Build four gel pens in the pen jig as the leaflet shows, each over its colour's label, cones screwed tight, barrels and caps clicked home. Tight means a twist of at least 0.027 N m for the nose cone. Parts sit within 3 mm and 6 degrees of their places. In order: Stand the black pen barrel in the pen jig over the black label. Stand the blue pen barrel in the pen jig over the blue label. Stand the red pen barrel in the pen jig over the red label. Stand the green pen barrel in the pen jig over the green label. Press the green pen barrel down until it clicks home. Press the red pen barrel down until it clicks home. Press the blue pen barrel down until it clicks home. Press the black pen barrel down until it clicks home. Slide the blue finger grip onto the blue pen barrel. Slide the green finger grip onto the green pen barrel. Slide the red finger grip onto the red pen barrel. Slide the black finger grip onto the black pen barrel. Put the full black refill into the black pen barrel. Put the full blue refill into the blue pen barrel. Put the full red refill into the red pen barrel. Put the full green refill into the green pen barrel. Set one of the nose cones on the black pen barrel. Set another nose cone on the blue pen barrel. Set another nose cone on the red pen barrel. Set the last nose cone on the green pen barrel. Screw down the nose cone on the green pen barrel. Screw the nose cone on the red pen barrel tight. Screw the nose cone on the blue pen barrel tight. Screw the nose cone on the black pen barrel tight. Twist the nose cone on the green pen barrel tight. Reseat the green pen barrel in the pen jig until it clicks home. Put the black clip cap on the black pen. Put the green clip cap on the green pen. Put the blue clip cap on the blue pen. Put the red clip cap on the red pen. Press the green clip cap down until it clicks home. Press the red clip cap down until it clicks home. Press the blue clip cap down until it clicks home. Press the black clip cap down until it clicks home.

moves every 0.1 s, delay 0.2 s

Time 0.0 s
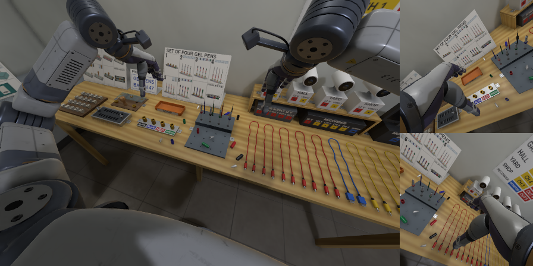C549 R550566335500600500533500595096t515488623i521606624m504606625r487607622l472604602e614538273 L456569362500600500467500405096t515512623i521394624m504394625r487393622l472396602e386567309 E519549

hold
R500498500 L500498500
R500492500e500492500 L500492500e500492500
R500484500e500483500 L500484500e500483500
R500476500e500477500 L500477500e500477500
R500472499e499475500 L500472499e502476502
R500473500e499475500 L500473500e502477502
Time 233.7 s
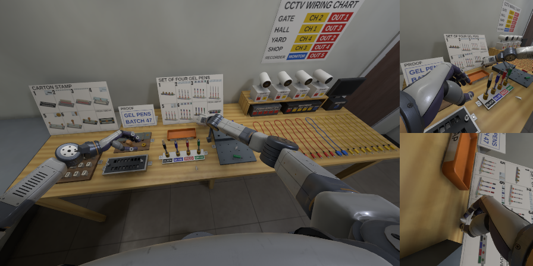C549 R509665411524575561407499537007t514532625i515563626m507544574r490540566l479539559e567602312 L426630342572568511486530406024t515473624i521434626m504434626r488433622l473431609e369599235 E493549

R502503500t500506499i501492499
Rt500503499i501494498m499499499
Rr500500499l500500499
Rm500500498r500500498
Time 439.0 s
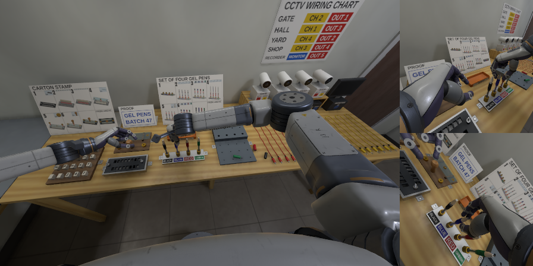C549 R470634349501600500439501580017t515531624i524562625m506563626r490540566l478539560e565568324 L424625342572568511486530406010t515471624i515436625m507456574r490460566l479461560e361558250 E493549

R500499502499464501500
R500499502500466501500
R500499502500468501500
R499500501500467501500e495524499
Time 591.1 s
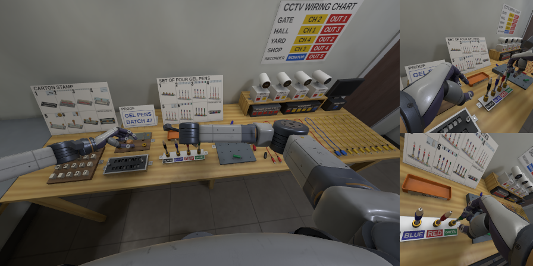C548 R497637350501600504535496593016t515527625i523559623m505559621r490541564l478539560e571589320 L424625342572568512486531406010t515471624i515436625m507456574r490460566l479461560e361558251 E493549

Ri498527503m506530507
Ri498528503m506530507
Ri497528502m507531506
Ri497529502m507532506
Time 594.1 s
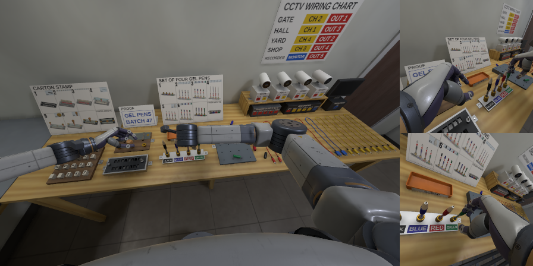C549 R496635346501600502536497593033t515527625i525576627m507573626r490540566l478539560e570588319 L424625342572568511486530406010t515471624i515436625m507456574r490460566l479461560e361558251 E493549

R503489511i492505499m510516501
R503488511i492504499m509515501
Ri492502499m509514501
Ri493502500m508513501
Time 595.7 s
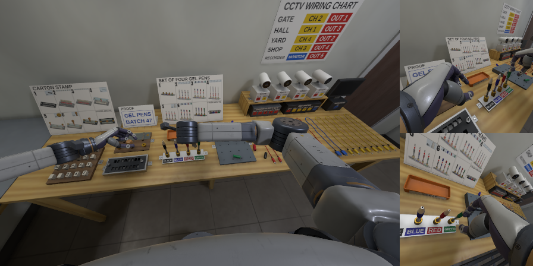C549 R496632346502600503536496593024t515527625i520563624m509569626r490540566l478539560e570587319 L424625342572568511486530406010t515471624i515436625m507456574r490460566l479461560e361558250 E493549

R496496496i501508501m500506501
R497492496i501505501m500503500
R497488496i502499500m498495499e498490504
R499486497i502495499m498492498e499484506
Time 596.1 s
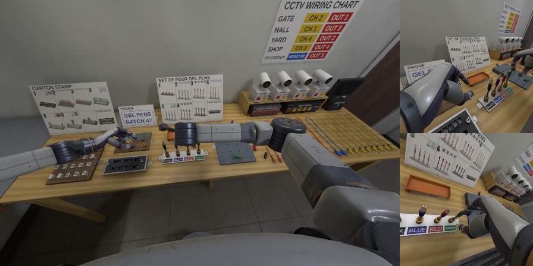C549 R495631344501600504537496593031t515527625i521572626m509575627r490540566l478539560e568587319 L424625342572568511486530406010t515471624i515436625m507456574r490460566l479461560e361558249 E493549

R499485498i502495499m498493498e499482506
R500489499e499487504
R500494500
R500499500
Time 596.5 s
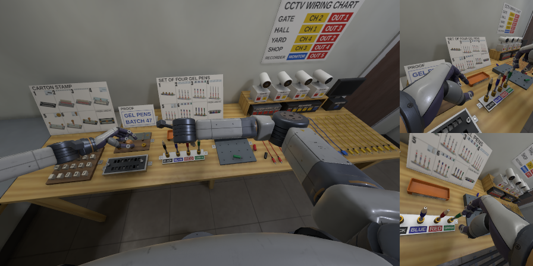C549 R495626343501600504536496593025t515527625i523567625m507567625r490540566l478539560e568582321 L424625342572568511486530406010t515471624i515436625m507456574r490460566l479461560e361558250 E493549

hold
hold
hold
hold
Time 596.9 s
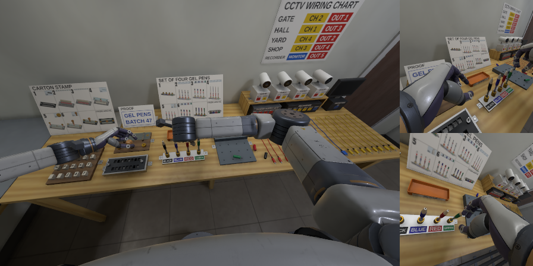C549 R495625343501600504536496593025t515527625i524567625m507567625r490540566l478539560e568581321 L424625342572568511486530406010t515471624i515436625m507456574r490460566l479461560e361558250 E493549

hold
hold
Rt504502500i500504501
Rt528515497i502523501m500514504r500499505l501500501
Rt546533484i503552491m500540504r499509535l500500516
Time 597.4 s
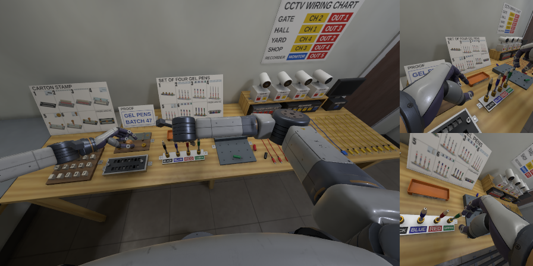C549 R495625343501600504536496593025t516528625i524568626m507567625r490540566l478539560e568581321 L424625342572568511486530406010t515471624i515436625m507456574r490460566l479461560e361558250 E493549

Rt544549468i502558480m499568489r495551554l493522540
Rt518556458i500543478m498561479r493595529l482563536
Rt495544465i500522484m498536480r495586498l481580506
Rt487525480i500510492m498513489r498546482l486554487
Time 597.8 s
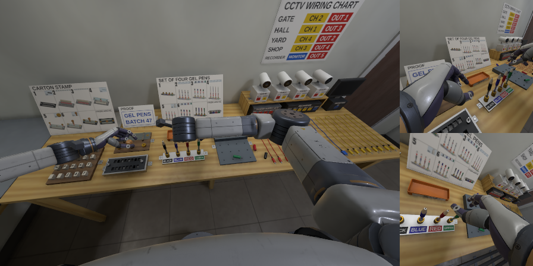C549 R495625343501600504536496593041t568568602i527625613m506625624r487570618l476550593e568581321 L424625342572568511486530406010t515471624i515436625m507456574r490460566l479461560e361558250 E493549

Rt492508495i499500500m499503498
Rt498494505i493478517m499479513r500494504l499501498
Rt494479513i490445526m499432515r502457516l503479512
Rt484465512i493424518m501406482r505415497l512442510
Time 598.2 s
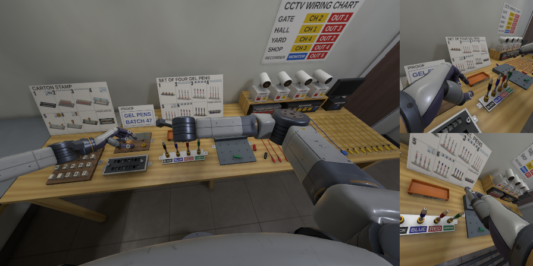C549 R495625343501600504536496593025t559602575i525637604m504646610r483638604l458618590e568581321 L424625342572568511486530406010t515471624i515436625m507456574r490460566l479461560e361558250 E493549

Rt472458502i498436504m503428455r506418460l518427479
Rt471463493m502469458r504454451l514448461
Rt480476494l509483464
Rt492491498i500496499m500498493r501498492
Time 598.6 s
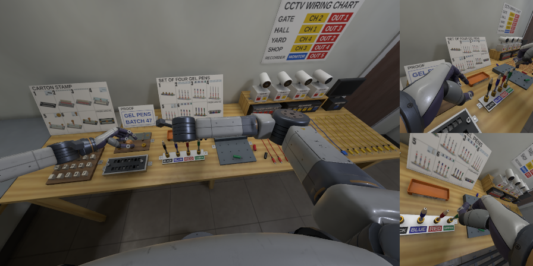C549 R495625343501600504536496593000t536562587i517556626m506546588r489543587l472545586e568581321 L424625342572568511486530406010t515471624i515436625m507456574r490460566l479461560e361558250 E493549

Rt497496498m500500495r500500494l501500494
R502499503500498500500t498498498i500498500r500500495
R504496509500494501500
R505495511501490502500
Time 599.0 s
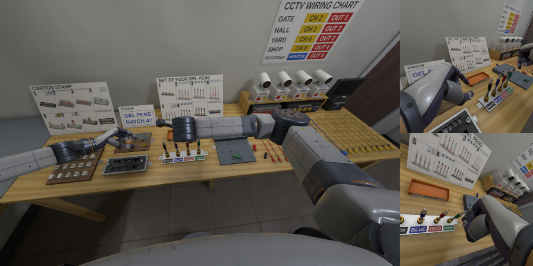C549 R495625343501600504536496593000t522545581i517549625m506544575r490540567l478538560e568581321 L424625342572568511486530406010t515471624i515436625m507456574r490460566l479461560e361558250 E493549

R504497508501485503500
R503499503501482503500
R502499502502481503500
R501499502502482504500
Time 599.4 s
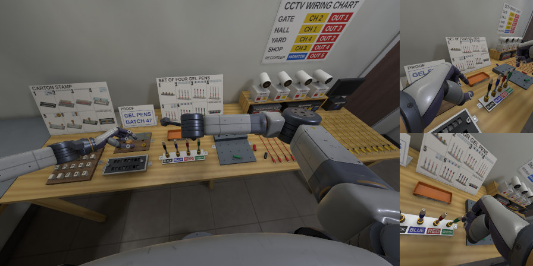C549 R496624347497600505517496598000t521544580i517548625m506544574r490540566l478538560e577578320 L424625342572568511486530406010t515471624i515436625m507456574r490460566l479461560e361558249 E493549

R502499502502482504500e526495492
R502499502502481504500
R502499502503481503500
R502500502503482503500
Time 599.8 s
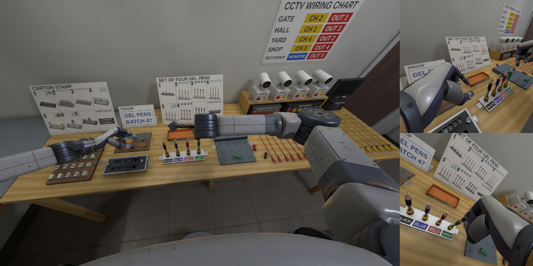C549 R497623348492599506495493600000t521544580i517548625m506544574r490540566l478538560e585577318 L424625342572568511486530406010t515471624i515436625m507456574r490460566l479461560e361558250 E493549

R502500502503482503500
R502499502504482503500
R502499502504482504500e521495489
R502499502504481504500
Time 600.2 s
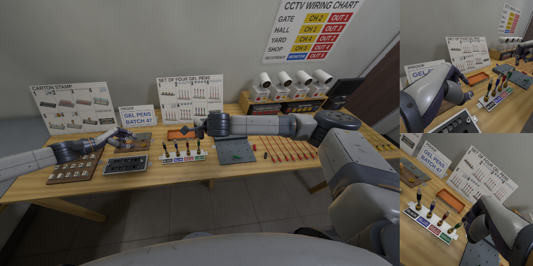C549 R497623348486599508470488595000t521544580i517548625m506544574r490540566l478538560e594576314 L424625342572568511486530406010t515471624i515436625m507456574r490460566l479461560e361558250 E493549

R502499502504481503500
R501499502504482503500
R501500502505482503500
R502500502505482502500
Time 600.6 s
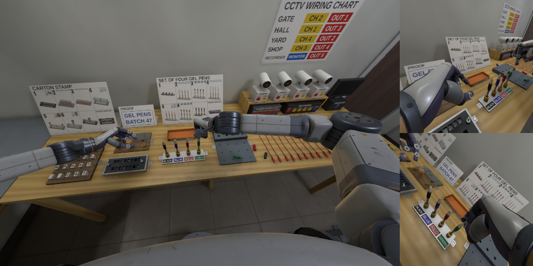C549 R497623349480598509446481582000t521544580i517548625m506544574r490540566l478538560e602574309 L424625342572568511486530406010t515471624i515436625m507456574r490460566l479461560e361558250 E493549

R502500502505482502500e509487496
R503498505504486502500
R504496508503491502500
R503496509
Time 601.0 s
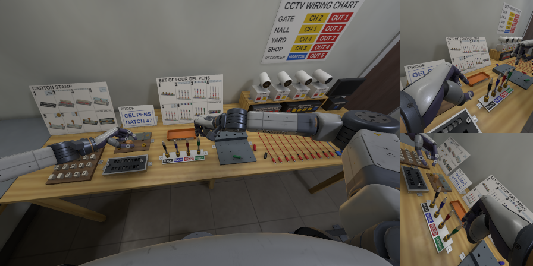C549 R498622350475596510428474565000t521544580i517548625m506544574r490540566l478538560e606571307 L424625342572568511486530406010t515471624i515436625m507456574r490460566l479461560e361558250 E493549

R502498505501498501500
hold
R500500500500500500500
hold
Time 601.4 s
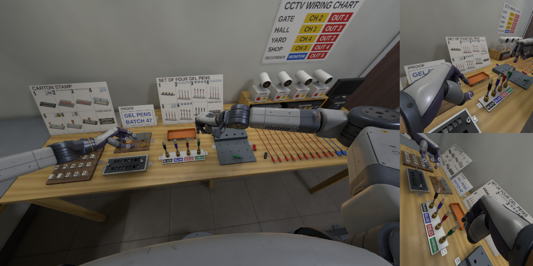C549 R499621353472595511425471560000t521544580i517548625m506544574r490540566l478538560e607567306 L424625342572568511486530406010t515471624i515436625m507456574r490460566l479461560e361558249 E493549

hold
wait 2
R501507499
R502513498
R502514499
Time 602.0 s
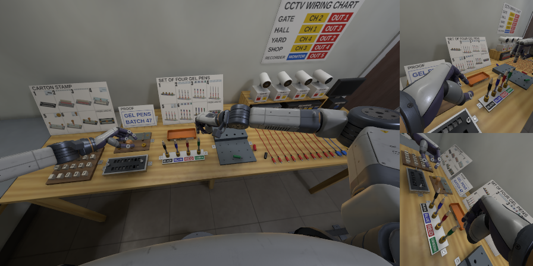C549 R499621353472596511425472560000t521544580i517548625m506544574r490540566l478538560e607567306 L424625342572568511486530406010t515471624i515436625m507456574r490460566l479461560e361558250 E493549

R501509500
R500506500
R499505500
R499505500
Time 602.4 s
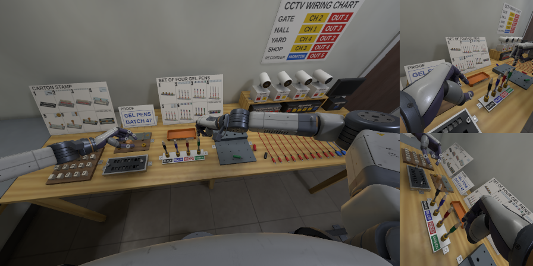C549 R499626352472596511425472560000t521544580i517548625m506544574r490540566l478538560e607571306 L424625342572568511486530406010t515471624i515436625m507456574r490460566l479461560e361558249 E493549

R500505500
R501505500
R501504500
hold
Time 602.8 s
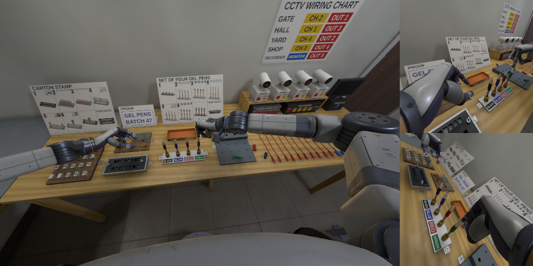C549 R499628352472596511425472560000t521544580i517548625m506544574r490540566l478538560e607572306 L424625342572568511486530406010t515471624i515436625m507456574r490460566l479461560e361558250 E493549

hold
hold
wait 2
R500491500
R500482500
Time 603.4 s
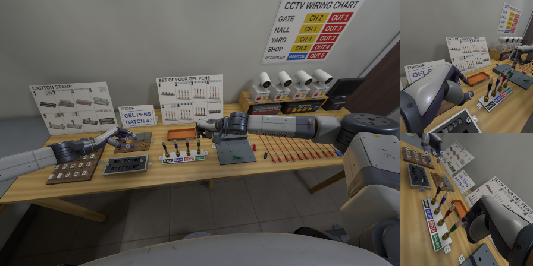C549 R499629352472596511425472560000t521544580i517548625m506544574r490540566l478538560e607572306 L424625342572568511486530406010t515471624i515436625m507456574r490460566l479461560e361558250 E493549

R499479500
R499485499
R500492500
hold
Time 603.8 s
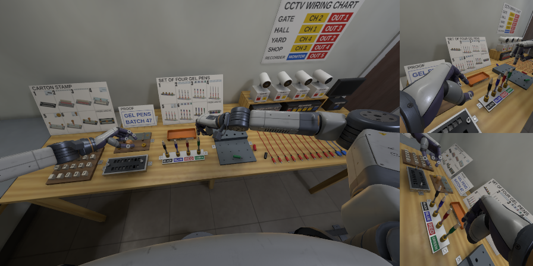C549 R499622352472596511425472560000t521544580i517548625m506544574r490540566l478538560e608569306 L424625342572568511486530406010t515471624i515436625m507456574r490460566l479461560e361558250 E493549

hold
hold
hold
hold
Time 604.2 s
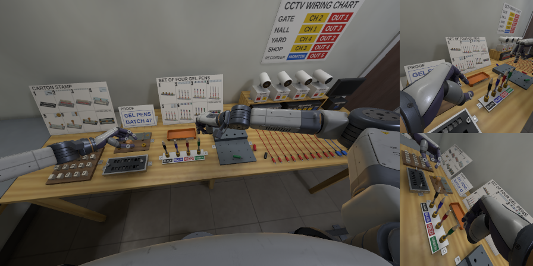C549 R499621352472596511425472560000t521544580i517548625m506544574r490540566l478538560e608568306 L424625342572568511486530406010t515471624i515436625m507456574r490460566l479461560e361558249 E493549

hold
hold
hold
Rt500500507i499509502m500500504
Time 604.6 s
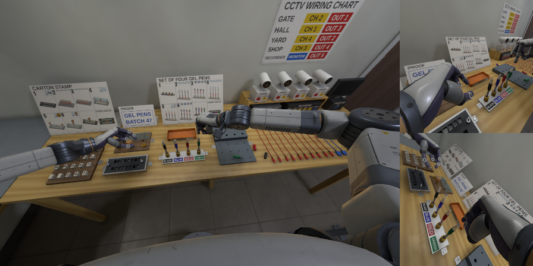C549 R499621352472596511425472560000t521544580i517548625m506544574r490540566l478538560e608568306 L424625342572568511486530406010t515471624i515436625m507456574r490460566l479461560e361558250 E493549

Rt498492528i500526504m499502520
Rt496469542i501544502m499523541
Rt495447532i506543498m499555543l501501500
Rt497454514i504524498m501551527
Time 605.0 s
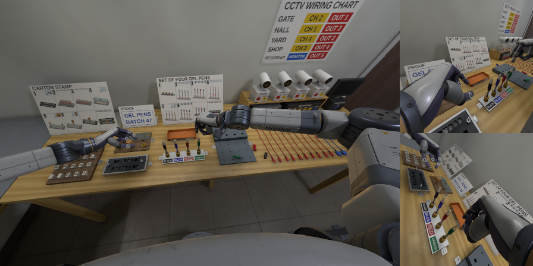C549 R499621352472596511425472560000t520541600i516566628m505544589r490540566l478538560e608568306 L424625342572568511486530406010t515471624i515436625m507456574r490460566l479461560e361558250 E493549

Rt499476501i505514497m501533507
Rt500492498i503507498m501516500
Rt500497499
hold
